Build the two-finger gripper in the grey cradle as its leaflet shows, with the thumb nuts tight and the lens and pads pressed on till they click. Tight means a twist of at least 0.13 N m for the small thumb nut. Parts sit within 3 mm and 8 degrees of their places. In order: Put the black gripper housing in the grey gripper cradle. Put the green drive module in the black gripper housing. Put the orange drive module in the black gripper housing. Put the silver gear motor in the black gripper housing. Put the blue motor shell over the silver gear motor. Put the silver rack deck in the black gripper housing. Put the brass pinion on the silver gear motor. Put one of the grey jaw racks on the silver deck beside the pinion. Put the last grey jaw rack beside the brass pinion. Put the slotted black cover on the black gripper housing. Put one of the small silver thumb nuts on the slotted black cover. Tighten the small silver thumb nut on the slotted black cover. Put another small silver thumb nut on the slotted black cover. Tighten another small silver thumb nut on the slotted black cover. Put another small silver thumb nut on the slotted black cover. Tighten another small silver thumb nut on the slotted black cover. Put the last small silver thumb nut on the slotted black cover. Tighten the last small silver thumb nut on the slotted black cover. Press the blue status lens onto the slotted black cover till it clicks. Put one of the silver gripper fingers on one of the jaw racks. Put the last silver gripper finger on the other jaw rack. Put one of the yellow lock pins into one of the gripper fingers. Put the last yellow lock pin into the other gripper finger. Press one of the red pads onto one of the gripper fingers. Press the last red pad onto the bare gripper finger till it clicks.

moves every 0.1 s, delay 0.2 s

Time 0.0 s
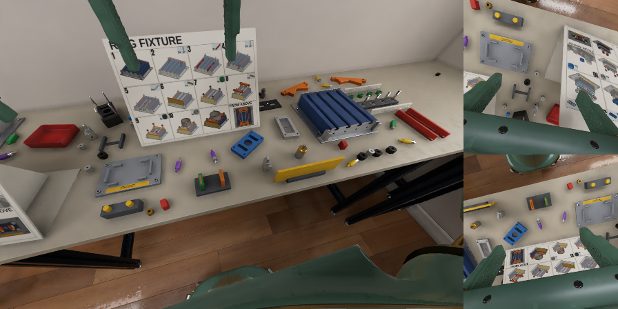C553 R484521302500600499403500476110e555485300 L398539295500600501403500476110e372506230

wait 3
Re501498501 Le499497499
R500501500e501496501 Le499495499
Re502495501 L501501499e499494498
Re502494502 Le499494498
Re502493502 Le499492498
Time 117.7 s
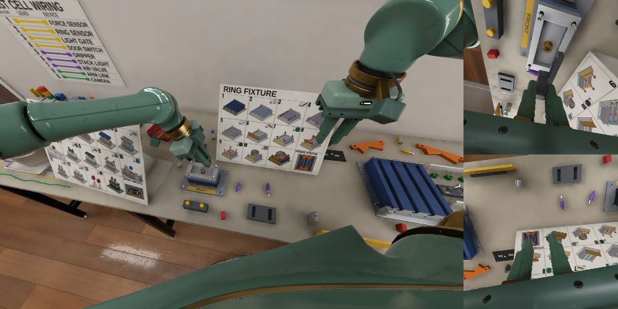C553 R555566309500600500400500506024e623520285 L480605322542591492517501599014e401540283

hold
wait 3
L499499499
hold
hold
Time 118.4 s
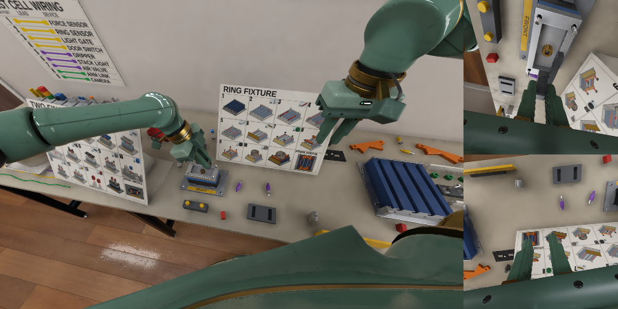C553 R555566309500600500400500506024e623520285 L480607322542590492519500598014e401543283

hold
L500509499
L501516499499501501500
L501512499
hold
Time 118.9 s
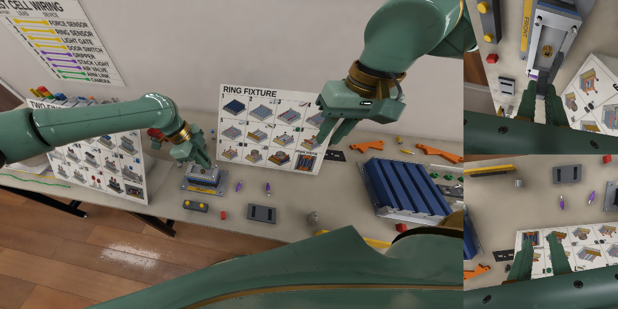C553 R555566309500600500400500506024e623520285 L480608322542590492519500598014e401544283

hold
hold
L500500500
L500502500
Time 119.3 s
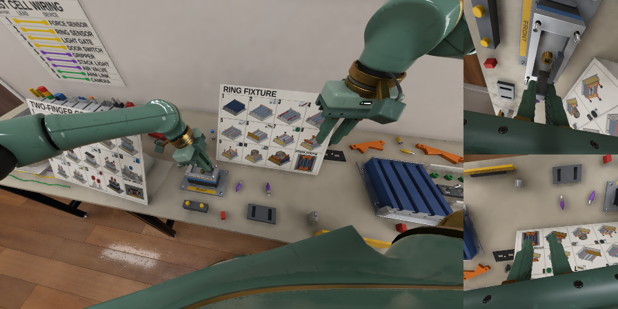C553 R555566309500600500400500506024e623520285 L480611322541591491520501598014e402546283

L500502500
L500502500
L500501499
hold
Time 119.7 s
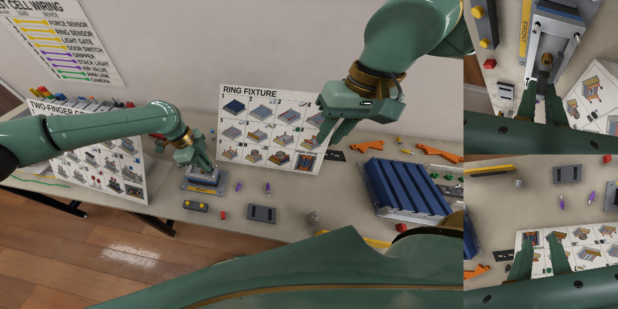C553 R555566309500600500400500506024e623520285 L480612322541591491520501598014e402546283

L499501499
hold
L500502500
L500503500
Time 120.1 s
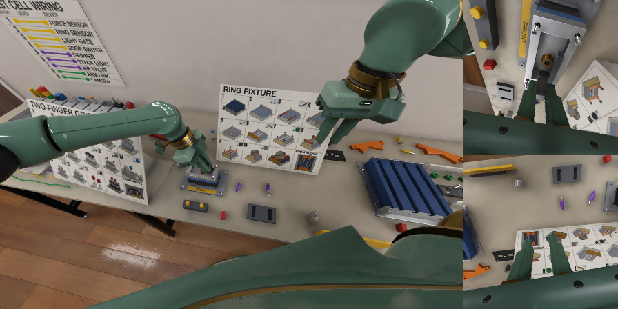C553 R555566309500600500400500506024e623520285 L480613322541591491520501598014e402546283

L500504499
L500505499
L500505500
L500505500
